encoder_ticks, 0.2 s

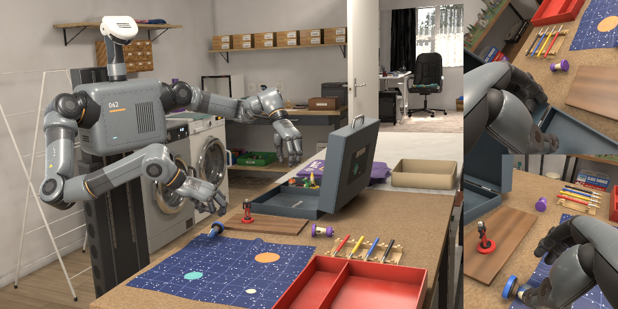R joints 28 27 -29 105 55 -69 22, 561 -28 95, -25 43 -87, 85 53 2, 46, tips 16 15 124, 26 78 125, 6 78 125, -13 40 67. L joints 14 70 -13 122 57 -68 31, 562 289 184, 1 1 -100, -99 17 0, 44, tips 16 -16 124, 26 -77 125, 6 -77 124, -13 -40 67. Torso joints 638. Base. Camera 1761 -885 546, -77 61 -19, 63 78 -5
2361,2356,1720,3244,2679,1268,2298,46,16,15,124,26,78,125,6,78,125,-13,40,67,2212,2848,1903,3432,2693,1272,2402,44,16,-16,124,26,-77,125,6,-77,124,-13,-40,67,638,0,0,2048

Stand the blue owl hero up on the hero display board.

2346,2359,1767,3207,2764,1272,2274,47,16,15,124,26,78,125,6,78,125,-13,40,67,2212,2848,1903,3432,2694,1272,2402,44,16,-16,124,26,-78,125,6,-77,124,-13,-40,66,638,0,0,2048
